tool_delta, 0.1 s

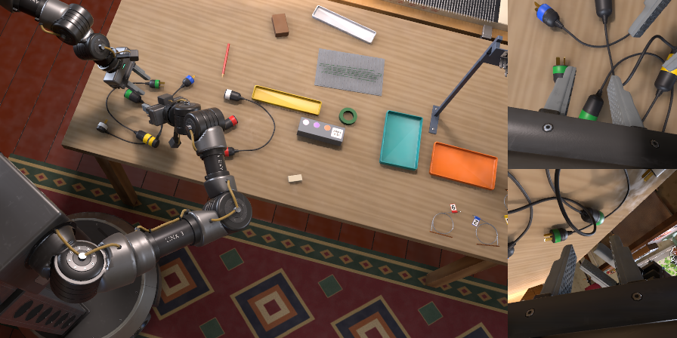R -221 1460 719, -55 67 51, -82 -29 -50, 41. L -258 1469 791, 54 84 -7, -28 10 -95, 39. Base. Camera 1571, 5 94 34, 100 -5 0

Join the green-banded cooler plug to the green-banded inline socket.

R492491521487521470500 L484469516514501487500
